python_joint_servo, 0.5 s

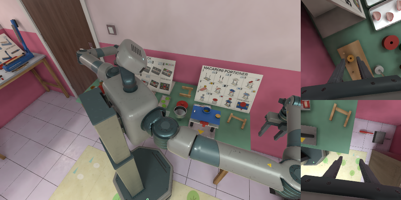R joints 91 64 -86 93 -89 94 -7, 609 -469 197, 0 0 -100, 57 -82 0, 63. L joints 95 106 -109 92 87 -75 -84, 308 775 52, 0 1 -100, -95 -32 0, 43. Torso joints 704. Base. Camera -127 -495 987, 34 60 -73, 83 -56 -7
right.servo_j([1.592, 1.121, -1.506, 1.617, -1.553, 1.639, -0.114])
right.gripper.move(0.063)
left.servo_j([1.660, 1.842, -1.908, 1.612, 1.522, -1.308, -1.463])
left.gripper.move(0.043)
torso.move(0.704)
base.move(0.000, 0.000, 0.000)

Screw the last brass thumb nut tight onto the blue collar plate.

left.servo_j([1.635, 1.819, -1.972, 1.587, 1.544, -1.219, -1.469])
